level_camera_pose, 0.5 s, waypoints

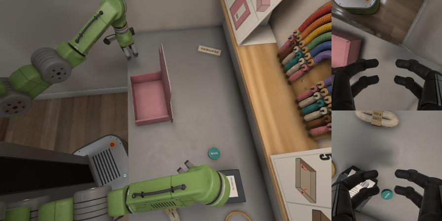R 90 680 -25, 0 100 2, -68 -2 73, 30, tips 18 -23 131, 18 23 130, -18 23 131, -18 -23 130. L -198 681 562, 0 100 0, -46 0 89, 30, tips 19 23 130, 18 -23 130, -18 -23 130, -18 23 131. Base. Camera 799, -2 94 35, 100 2 0
R522670244500600502432498573030t500500500i500500500m500500500r500500500 L450670391500600500454500589030t500500500i500500500m500500500r500500500 B500500500

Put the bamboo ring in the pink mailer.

R551672207502600503413500550030 L450670390500600500454500589030
